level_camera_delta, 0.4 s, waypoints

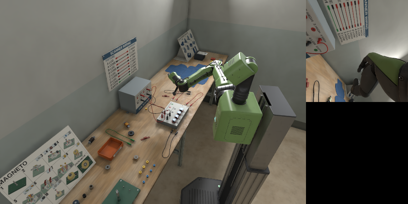R 153 799 1340, 17 60 78, -63 -55 55, 13, tips 18 28 106, 17 67 108, 6 44 74, -10 40 66. Base. Camera 1059, -1 61 79, 100 1 0

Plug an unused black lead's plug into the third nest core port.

R500566499500501500499t500500500i500500499m500500500r500500499 B500500500
